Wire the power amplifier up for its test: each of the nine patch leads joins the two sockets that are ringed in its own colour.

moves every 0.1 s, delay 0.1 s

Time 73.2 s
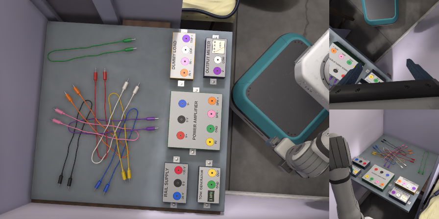C584 R588801248500600501573500431110e637687305

R499501498 B505513493
B511512475
B518511453
R499500500 B524510428
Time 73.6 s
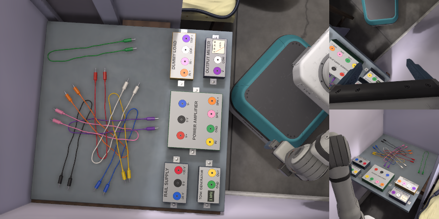C584 R586800245500600500573500432110e636687303

B529509405
B532507388
R500500501500501500500 B534505376
B534503371
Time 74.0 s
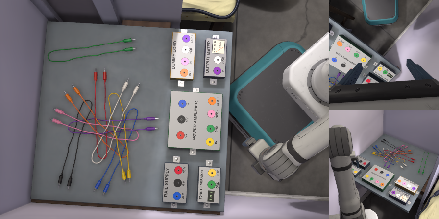C584 R566800247500600500563500422110e625687297

R499500501 B534501368
B533498373
B530496386
B524496400
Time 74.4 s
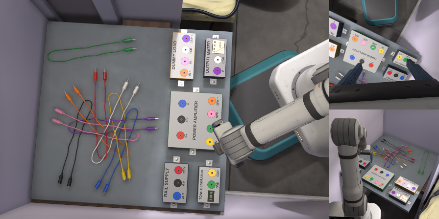C584 R541801259501600500543500410110e609687294

R503499499 B520493426
R500500500 B513491454
R500500499500499500500
hold
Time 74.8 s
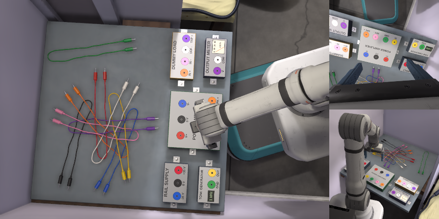C584 R528801271501600500528500404110e600687295

R502499499
hold
R499501499
hold
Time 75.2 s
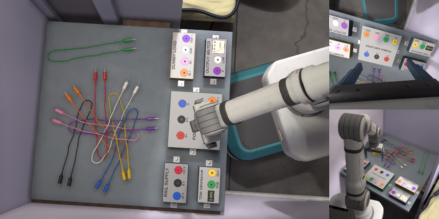C584 R528801271501600500528500404110e600687295

hold
hold
hold
hold
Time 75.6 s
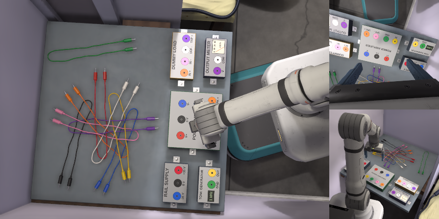C584 R528801271500600500528500404110e599687294

R492499502500502498460 B500500500
R482500503501503495460
R470509504502505490460
R466516506503506486460
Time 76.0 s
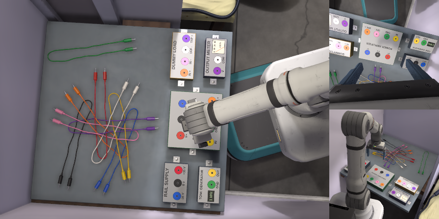C584 R522801272506600501524500403102e594688293

R462522508503507484460
R458527508503507484460
R459529507503506485460
R461530507502506486460
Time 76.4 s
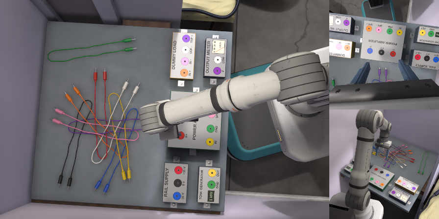C584 R506811275529596504514500401066e567699289

R461532507501505487460
R461534507501505489500
R463536506501504490500
R466536506501504492500
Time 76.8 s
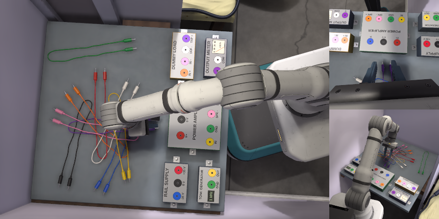C584 R489825278547588503506500400030e541719288

R472535505500503494500
R479532504500502496500
R487526502500501497500
R493519501
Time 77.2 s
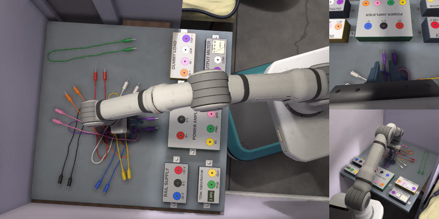C584 R478839280555583501503500400022e526741289

R497510500
hold
hold
hold
hold
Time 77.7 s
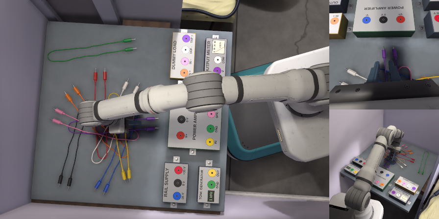C584 R477843280556583501502500400022e523747289

R501499500
hold
hold
hold
R509502500500500496500
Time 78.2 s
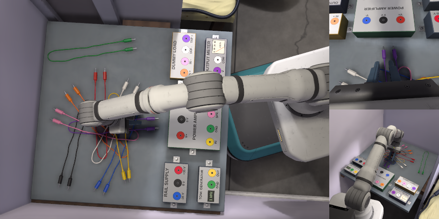C584 R477843280556583501502500400022e523746289

R519505500500500492500
R522509501501500489500
R518511501501499488500
R512515500500499487500
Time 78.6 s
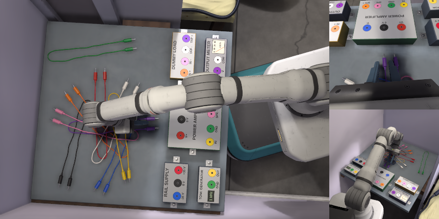C584 R484845280565576502503500400022e523748288

R507516500500500489500
R503515500500500493500
R501512500
R501508500
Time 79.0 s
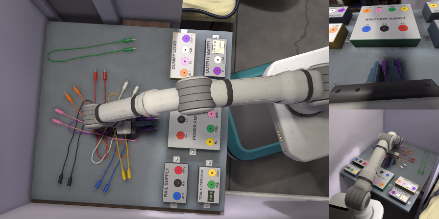C584 R486852280575566502503500400022e519759288

R500505500
hold
R500500500
R500499500500500500478
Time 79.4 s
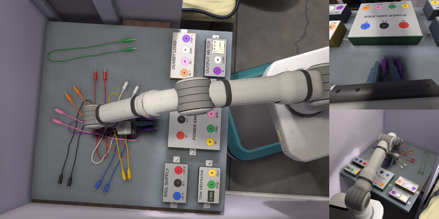C584 R486854280575566503503500400022e518762288

hold
R500500500
hold
hold
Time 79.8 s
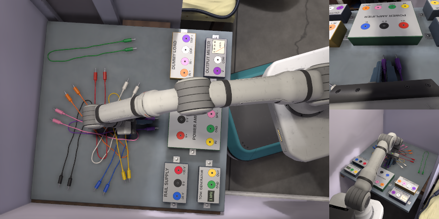C584 R486854280575566502503500400011e518762288

hold
R501490502500500501500
R502479504499502503500
R505468510496506507500
R509465517493511511500
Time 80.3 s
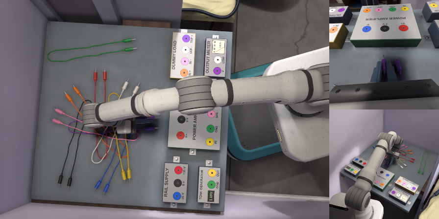C584 R487850280574568501502499400011e520757289

R511467523492516515500
R512471525491520517500
R512477526492521519500
R512481526495522520500
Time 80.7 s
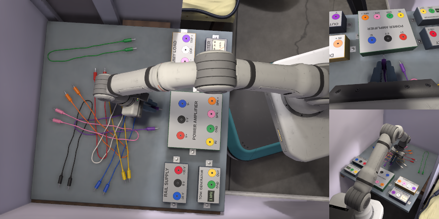C584 R491836289556580478482486403011e531731301

R512484526498522519500
R511487526500523519500
R511489527502523519500
R512490527505523519500
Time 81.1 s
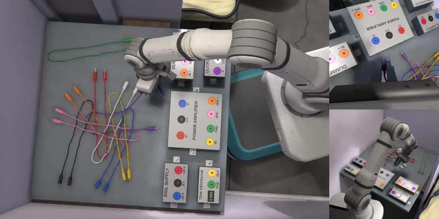C584 R496829300520590461457473414011e549711311

R512491528508522518500
R512492529510522517500
R512494530512522516500
R513495532515522515500
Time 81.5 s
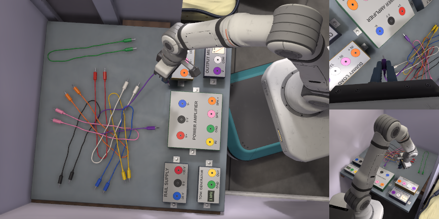C584 R501826312483594470439466429011e568699313

R514496533518521513500
R514498533519519510500
R510500524514513506500
R505501514508507503500
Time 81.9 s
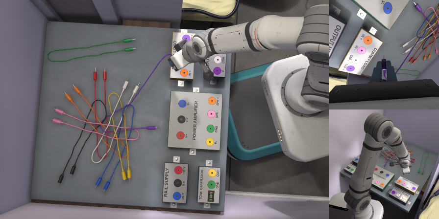C584 R507824326460592502425469441011e580693310

R502501508505504502500
R501500507505504502500
R503500507505504501500
R505501508505504500500
